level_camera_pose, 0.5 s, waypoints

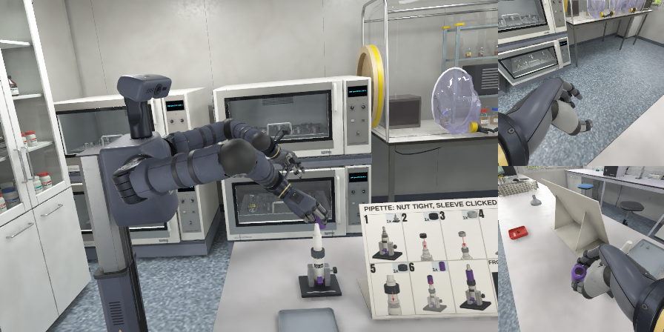R 192 484 1115, 50 81 30, 52 0 -86, 24, tips 15 26 124, 25 63 125, 6 65 125, -10 41 56, -22 41 51. L 175 412 1413, 54 82 -19, -33 0 -94, 32, tips 15 -14 125, 15 -79 126, 6 -44 74, -9 -41 66, -21 -39 59. Base. Camera 1554, -2 25 97, 100 8 0
R548621529550581530552500414024t500500500i500500500m500500500r500500500l500500500 L544603603554582481467500406032t500500500i500500500m500500500r500500500l500500500 B500500500

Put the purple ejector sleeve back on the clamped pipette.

R533604511555582517529500404009t503527491i497486495m500487495r499501499 Ll500500499
